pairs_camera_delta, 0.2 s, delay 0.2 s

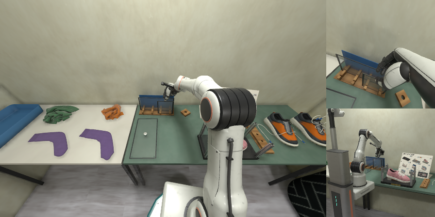R 21 -91 925, -34 63 70, 6 -73 68, 15, tips 21 48 176, 33 85 178, 8 85 178, -14 57 94, -30 55 84. Base. Camera 763, 0 -73 -68

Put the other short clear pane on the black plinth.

position x=+1 y=+3 z=+0 grip=-1 thumb thumb_x=+0 thumb_y=+0 thumb_z=+0 index index_x=+0 index_y=+0 index_z=+0 ring ring_x=+0 ring_y=+0 ring_z=-1 little little_x=+0 little_y=+0 little_z=+0 | base forward=+0 left=+0 turn_left=+0.0
